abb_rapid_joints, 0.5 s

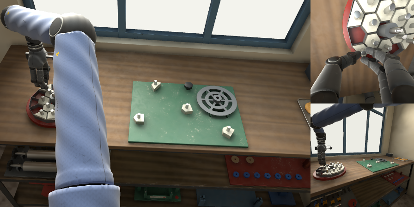R joints 108 -13 -129 56 -66 45 -20, 865 210 71, -15 -2 -99, -99 -1 15, 3, tips 0 -14 177, 15 17 179, -15 6 176. Torso joints 601. Base. Camera -4 -320 986, 67 1 -74, 9 -99 7
MoveAbsJ [107.8,-13.3,-128.6,56.4,-66.4,44.8,-20.3], vmax, fine, tool0;
g_MoveTo 3.1;
Set_thumb [0.0,-14.0,176.6];
Set_index [15.2,17.4,178.8];
Set_middle [-15.2,5.8,175.7];
Set_torso [600.6];
Set_base [0.0,0.0,0.0];

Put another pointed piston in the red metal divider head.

MoveAbsJ [111.9,-3.6,-125.3,68.3,-67.1,40.9,-19.3], vmax, fine, tool0;
g_MoveTo 27.9;
Set_thumb [0.0,-26.1,176.3];
Set_index [15.2,25.0,178.1];
Set_middle [-15.2,23.5,177.8];
Set_base [0.1,-0.2,-0.1];
